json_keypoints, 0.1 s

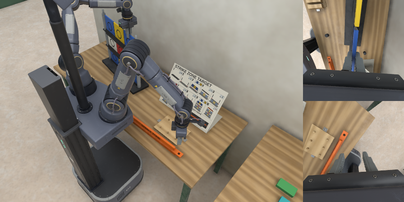R 171 -527 270, 0 1 -100, -78 -62 0, 46. L 483 165 420, 0 0 -100, 98 -18 0, 7. Base. Camera -383 -868 1227, 49 47 -73, 69 -73 -1
{"right": {"points": [171.3, -527.6, 389.9, 196.8, -506.2, 270.0, 144.9, -547.3, 269.8]}, "left": {"points": [483.3, 164.7, 540.3, 496.4, 162.2, 420.3, 469.6, 167.0, 420.4]}, "base": [0.0, 0.0, 0.000]}

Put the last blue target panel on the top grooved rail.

{"right": {"points": [171.2, -527.8, 389.8, 196.8, -506.3, 269.9, 144.9, -547.4, 269.7]}, "left": {"points": [483.1, 164.4, 540.7, 503.6, 160.5, 420.7, 462.1, 167.9, 420.7]}}
